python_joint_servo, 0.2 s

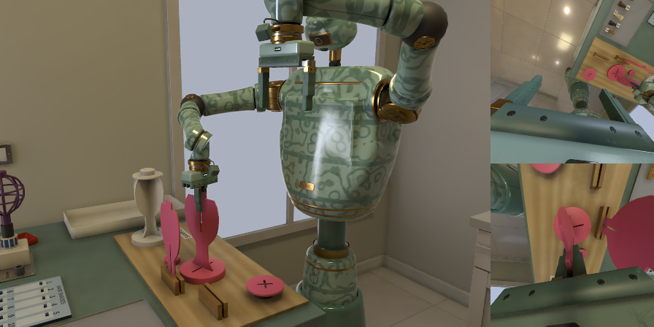R joints 84 43 -103 106 -126 88 -60, 419 -194 236, 0 1 -100, 99 15 0, 5. L joints 131 32 -113 77 162 -120 81, 487 216 578, 1 0 -100, 0 -100 0, 110. Torso joints 503. Base. Camera 1096 781 628, -65 -73 -21, -75 66 0
right.servo_j([1.471, 0.752, -1.795, 1.848, -2.198, 1.533, -1.041])
right.gripper.move(0.005)
left.servo_j([2.288, 0.554, -1.969, 1.346, 2.830, -2.086, 1.422])
left.gripper.move(0.110)
torso.move(0.503)
base.move(0.000, 0.000, 0.000)

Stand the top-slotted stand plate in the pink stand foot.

right.servo_j([1.470, 0.752, -1.795, 1.849, -2.198, 1.533, -1.041])
right.gripper.move(0.042)
